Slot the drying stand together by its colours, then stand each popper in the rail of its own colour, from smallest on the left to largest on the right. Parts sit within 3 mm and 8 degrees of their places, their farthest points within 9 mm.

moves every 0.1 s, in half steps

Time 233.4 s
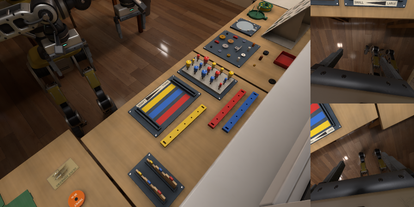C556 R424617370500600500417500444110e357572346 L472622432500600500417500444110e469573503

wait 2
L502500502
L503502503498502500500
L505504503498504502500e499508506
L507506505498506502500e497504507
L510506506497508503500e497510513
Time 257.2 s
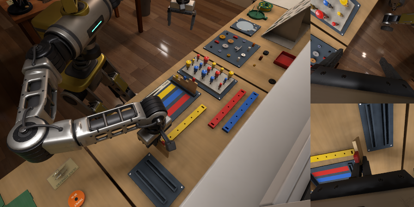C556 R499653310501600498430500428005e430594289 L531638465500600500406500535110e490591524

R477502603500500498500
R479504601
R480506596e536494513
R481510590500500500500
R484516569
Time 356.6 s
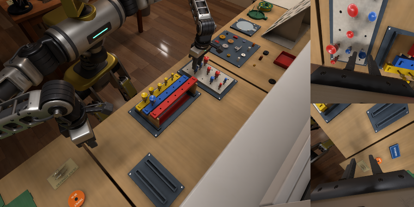C556 R449627303500600500548500412040e381592290 L550662415500600500430500428032e534590483

L500524500
L500514500
hold
hold
L500500500500500500485
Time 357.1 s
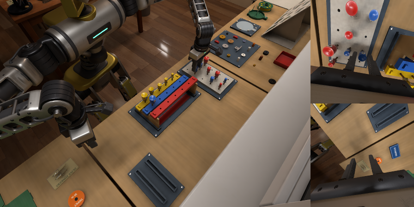C556 R449627303500600500548500412040e381592290 L550665415500600500430500428029e534591483

hold
hold
L498500500500500500492
hold
L500500500
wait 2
L500482500
L500458498
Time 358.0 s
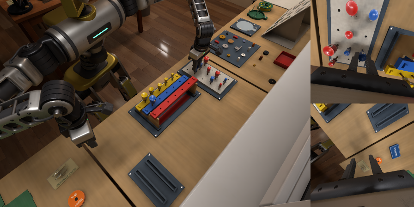C556 R449627303500600500548500412040e381592290 L550663415500600500430500428021e534591483

L492434492
L484418481e499470494
L465422461e506462472
L449438444e512462452
L438456434e514466442
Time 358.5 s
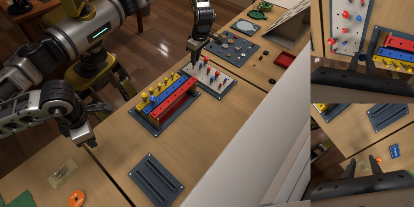C556 R449627303500600500548500412040e381592290 L543644407500600500430500428021e535583478

L433468429e514470432
L432476425e512472424
L432482425e507470419
L432486425
L432490425
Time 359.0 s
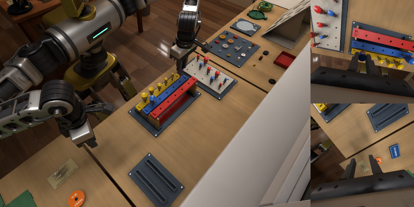C556 R449627303500600500548500412040e381592290 L524638386500600500430501428021e537575456

L431492427
L433494429
L436498430e481486414
L440504433e478490419
L456516450e483500438
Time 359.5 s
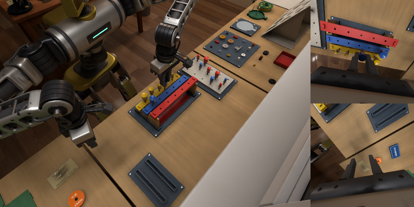C556 R449627303500600500548500412040e381592290 L508636368500600501430501428021e534571432

L473526471
L489530488
L497528497
L500518500
hold
